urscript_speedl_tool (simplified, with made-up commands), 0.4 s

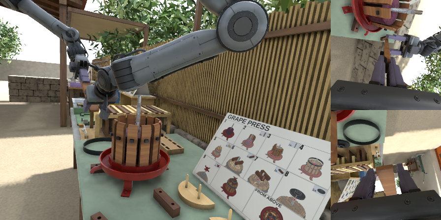R -256 138 697, -49 57 66, -80 0 -60, 48. L -331 56 798, 48 59 -65, 37 -80 -46, 11. Base. Camera 396, 2 18 98, 100 -9 0

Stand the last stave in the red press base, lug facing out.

right: speedl(in_tool([0.001, 0.001, -0.032, 0.00, 0.00, 0.00]), a=5)
right: rq_move(111)
left: speedl(in_tool([0.000, 0.000, 0.000, 0.00, 0.00, 0.00]), a=5)
left: rq_move(255)
set_base([0.000, 0.000, 0.000])
